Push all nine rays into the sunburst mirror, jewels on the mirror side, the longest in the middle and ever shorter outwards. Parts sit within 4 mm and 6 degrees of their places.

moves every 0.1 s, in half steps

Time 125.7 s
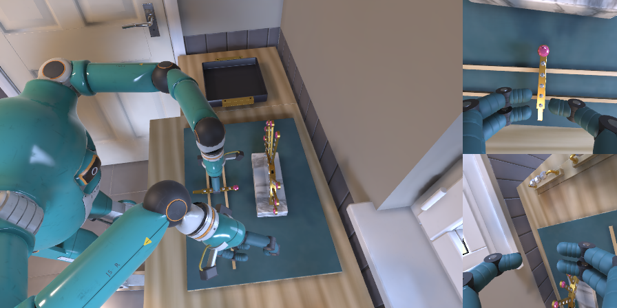C554 R513646296564577491426564519040t500471629i512528631m488528630e422613251 L487692366500600502510502401018t500518629i512483631m488483630e451646429

L501532497500498500500
L499544498
L499546498
L499540498
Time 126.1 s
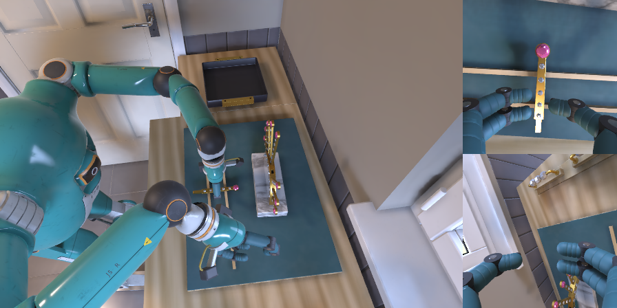C554 R513646296564577491426564519040t500471629i512528631m488528630e422613251 L487701365500600502511502401018t500518629i512483631m488483630e451651429

L500530500
L500522500
L500516500
hold
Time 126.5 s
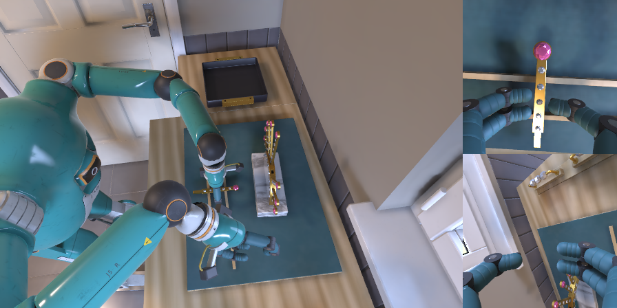C554 R513646296564577491426564519040t500471629i512528631m488528630e422613251 L487706365500600502511502401018t500518629i512483631m488483630e451654429

hold
Lt500496500i500505499m500504500
Lt500495500m500505500
L500500500i500505499
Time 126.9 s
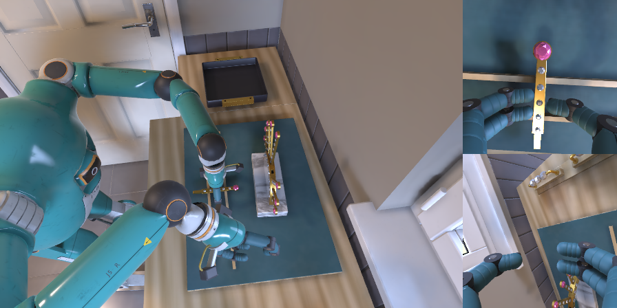C554 R513646296564577491426564519040t500471629i512528631m488528630e422613251 L487707365500600502511502401013t500516629i512486631m488485630e451654429

Lt500497500i500505500m500505500
Lt500497500i500505500m500505500
Lt500501500i500499500m500499500
Lt500498498i500501498m500501498
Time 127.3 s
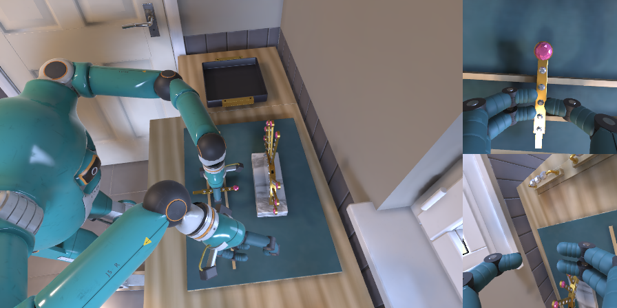C554 R513646296564577491426564519040t500471629i512528631m488528630e422613251 L487706365500600502511502401008t500514630i512489631m488489631e451654429

hold
L500500500t500497499i500503499m500503499
L500494500t500497499
L500486500i500504499m500504499
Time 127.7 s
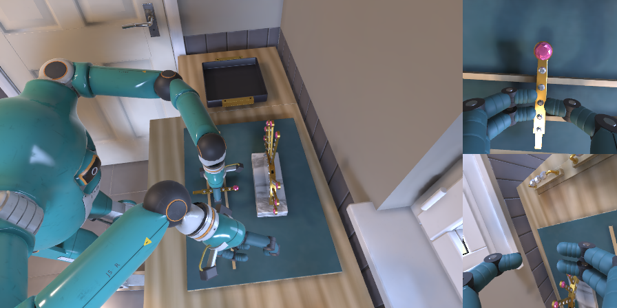C554 R513646296564577491426564519040t500471629i512528631m488528630e422613251 L487706365500600502511502401008t500514629i512489630m488488630e451654429

L500474500t500496498e502478499
L500466500t500495497i500505498m500504498
L500478500t500494497m500505498
L500494500
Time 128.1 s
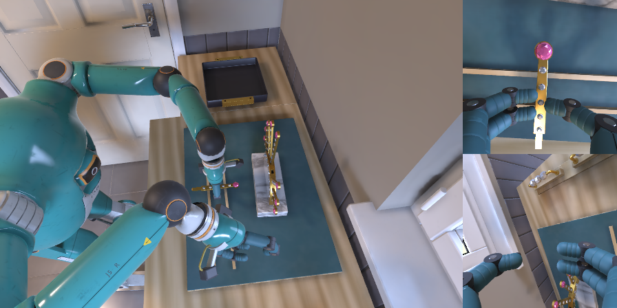C554 R513646296564577491426564519040t500471629i512528631m488528630e422613251 L487701365500600502511502401007t500514630i512489631m488489630e451650429

Lt500493496i500506497m500506498
hold
L500496500t500491495i500507496m500507497
L502474499502502493500
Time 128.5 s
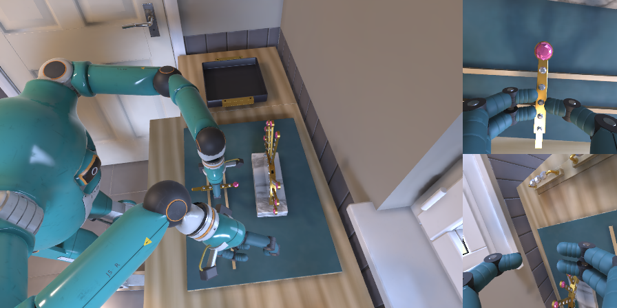C554 R513646296564577491426564519040t500471629i512528631m488528630e422613251 L487700365500600502511502401007t500514630i512490631m488489631e451650429

L506452498503506484500
L511440494502514471500
L514436491503518463500
L518440491505518460500
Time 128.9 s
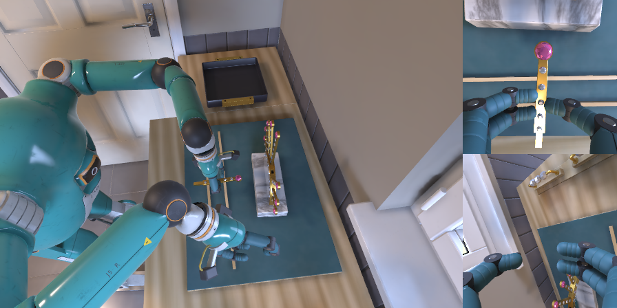C554 R513646296564577491426564519040t500471629i512528631m488528630e422613251 L489688364520598504503503400007t500514630i512490631m488489631e451642431

L522446490506518457500
L524450489506516457500
L524452489508514457500e495462504
L526456489508512457500
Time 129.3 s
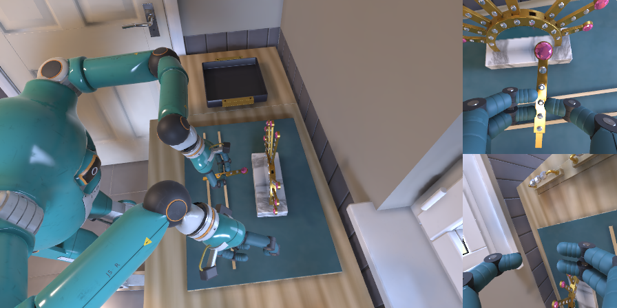C554 R513646296564577491426564519040t500471629i512528631m488528630e422613251 L495676362551586504492509401007t500514630i512490631m488489631e450634432

L528458488508512457500
L528462490510510456500
L531462491509508454500
L532464488507508455500e501504491
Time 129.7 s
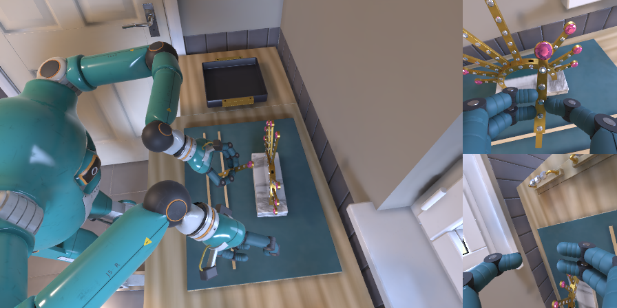C554 R513646296564577491426564519040t500471629i512528631m488528630e422613251 L502667359577563504489519402007t500514630i512490631m488489631e449630431

L535466490508506457500e505530492
L537470491508504457500e507546491
L542472491507504455500e506548494
L546474492506504453500e504550494
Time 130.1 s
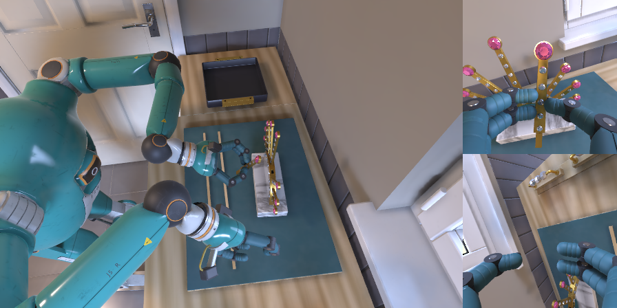C554 R513646296564577491426564519040t500471629i512528631m488528630e422613251 L510660357592538504493527404007t500514630i512490631m488489631e451638430

L549480495504502454500e502556495
L552490498502502459500e501556496
L555498499502502465500e500552494
L549506501501502474500e498548494
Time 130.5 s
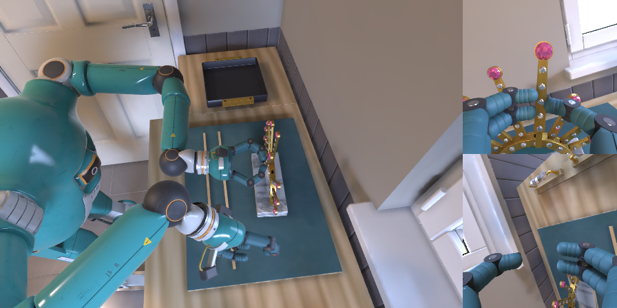C554 R513646296564577491426564519040t500471629i512528631m488528630e422613251 L523656357600504503501531405007t500514630i512490631m488489631e451650428

L540508505501500485500e497540497
L523504504e497522499
hold
hold
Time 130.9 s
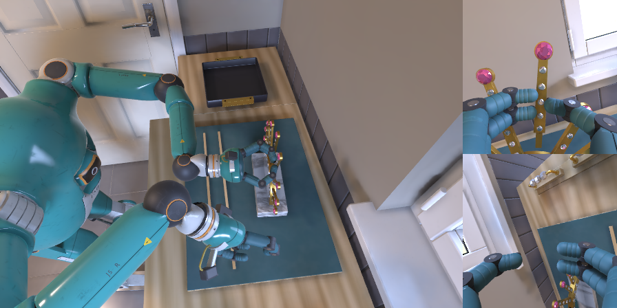C554 R513646296564577491426564519040t500471629i512528631m488528630e422613251 L529657357600498503504532405007t500514630i512490631m488489631e450656428

hold
L499510504499502503500
L499518509500502506500e498520513
L499516509e497526510
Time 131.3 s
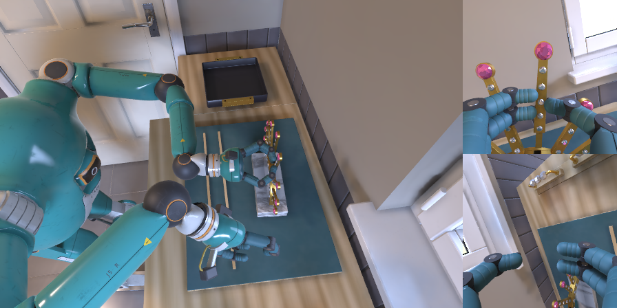C554 R513646296564577491426564519040t500471629i512528631m488528630e422613251 L528659358600500502502532405007t500514630i512490631m488489631e450658429

L499512504e497522503
L499510503e496520501
L499512503e496522501
hold
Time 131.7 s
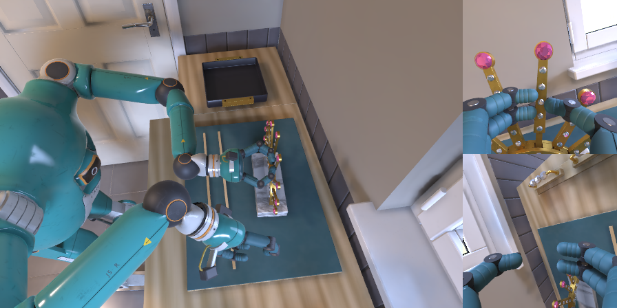C554 R513646296564577491426564519040t500471629i512528631m488528630e421613251 L528661359600501502502532405007t500514630i512490631m488489631e449662430

hold
hold
L499508503
L500514506e495522504
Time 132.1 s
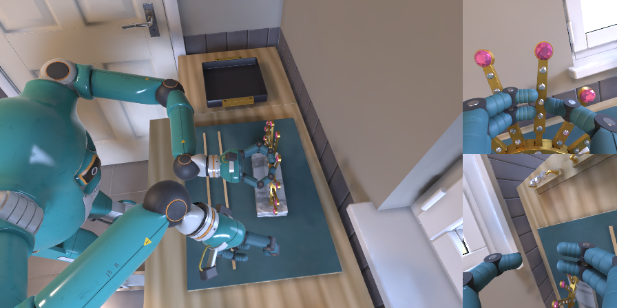C554 R513646296564577491426564519040t500471629i512528631m488528630e422613251 L528662359600501502502532405007t500514630i512490631m488489631e449663430

L500518506e493530505
L499518504e494528502
L499516504e494524502
L499510504t500493496i500505498m500505498e494520500
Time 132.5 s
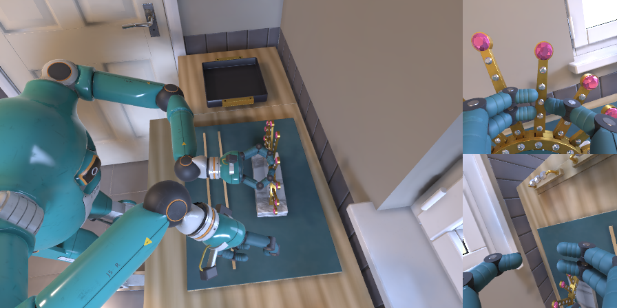C554 R513646296564577491426564519040t500471629i512528631m488528630e422613251 L528666361600501502502532405007t500514630i512490631m488489631e448669431

Lt500498498i500502499m500502499e496518499
Lt500501500i500499500m500499500
Lt500502500i500498500m500498500
Lt500504500i500496500m500496500
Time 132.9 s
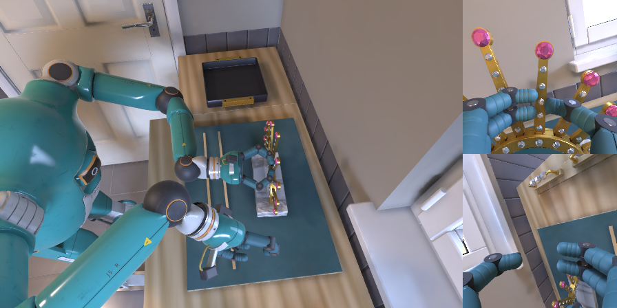C554 R513646296564577491426564519040t500471629i512528631m488528630e422613251 L528666361600501502502532405009t500514630i512489631m488488631e447672431

Lt500505500i500494500m500494500
Lt500503500m500496500
hold
hold
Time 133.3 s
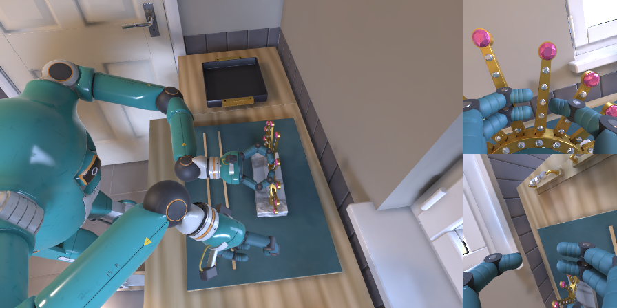C554 R513646296564577491426564519040t500471629i512528631m488528630e422613251 L528666361600501502502532405018t500518630i512483631m488483631e447672431

hold
Lt500499500
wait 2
L487500498e492522496
L472500499t500504500i500496500m500496500e487536500
L451492507501502508500t500512500i500488500m500488500
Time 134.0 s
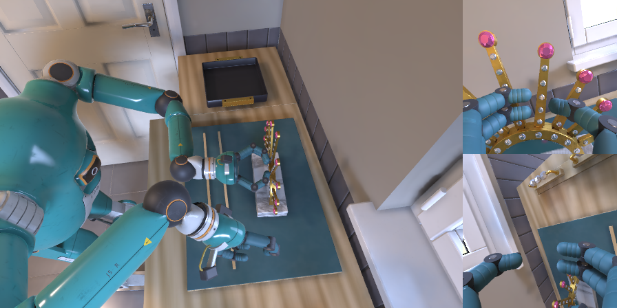C554 R513646296564577491426564519040t500471629i512528631m488528630e422613251 L524666361600502502501532405022t500520630i512481631m488481631e446676431

L436484517504504516500t500513501i500487500m500487500
L433480533507506525500
L437482548508508533500e501482551
L445484558510510539500e501474557
